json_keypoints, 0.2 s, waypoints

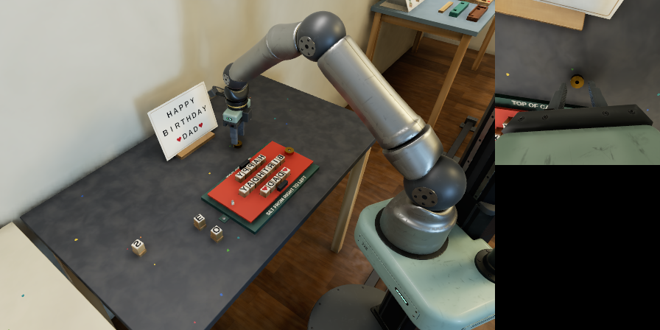R 281 -547 29, 0 0 -100, -70 -72 0, 42. Base. Camera 594 367 786, -26 -69 -68, -93 36 0
{"arm": {"points": [281.2, -548.0, 149.4, 302.5, -525.3, 29.5, 259.3, -569.6, 29.4]}, "base": [0.0, 0.0, 0.000]}

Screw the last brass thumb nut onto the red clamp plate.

{"arm": {"points": [281.1, -547.9, 141.4, 302.6, -525.4, 21.5, 259.3, -569.5, 21.4]}, "base": [-0.4, -0.3, 0.000]}
